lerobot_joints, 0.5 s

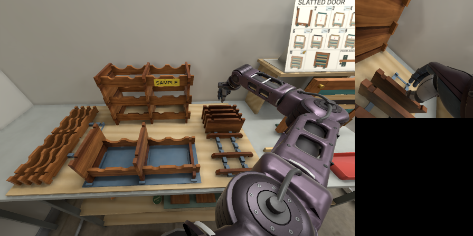R joints 89 97 -87 81 74 -59 28, 387 -623 964, 0 0 -100, 78 -63 -1, 16, tips 12 25 105, 20 54 106, 5 53 105, -8 34 55, -18 33 50. Torso joints 622. Base. Head -42 42. Camera 112 -60 1350, 55 -49 -67, -66 -75 0
{"j1.pos": 89.3, "j2.pos": 96.9, "j3.pos": -87.2, "j4.pos": 81.4, "j5.pos": 73.6, "j6.pos": -58.7, "j7.pos": 27.5, "grip.pos": 20, "thumb_x.pos": 12.4, "thumb_y.pos": 24.9, "thumb_z.pos": 104.8, "index_x.pos": 20.1, "index_y.pos": 53.6, "index_z.pos": 105.5, "middle_x.pos": 4.8, "middle_y.pos": 53.1, "middle_z.pos": 105.3, "ring_x.pos": -8.4, "ring_y.pos": 33.8, "ring_z.pos": 55.4, "little_x.pos": -18.1, "little_y.pos": 32.8, "little_z.pos": 50.0, "t1.pos": 621.7, "forward.pos": 0.0, "left.pos": 0.0, "turn_left.pos": 0.0, "pan.pos": -41.6, "tilt.pos": 42.1}

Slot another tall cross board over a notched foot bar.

{"j1.pos": 87.3, "j2.pos": 96.7, "j3.pos": -89.6, "j4.pos": 80.1, "j5.pos": 73.7, "j6.pos": -54.1, "j7.pos": 28.7, "grip.pos": 19, "thumb_x.pos": 12.4, "thumb_y.pos": 24.8, "thumb_z.pos": 104.8, "index_x.pos": 20.2, "index_y.pos": 53.1, "index_z.pos": 105.6, "middle_x.pos": 4.8, "middle_y.pos": 53.2, "middle_z.pos": 105.4, "ring_x.pos": -8.4, "ring_y.pos": 34.0, "ring_z.pos": 55.2, "little_x.pos": -17.9, "little_y.pos": 32.8, "little_z.pos": 50.0, "t1.pos": 621.7, "forward.pos": 0.0, "left.pos": -0.1, "turn_left.pos": 0.0, "pan.pos": -41.6, "tilt.pos": 42.1}
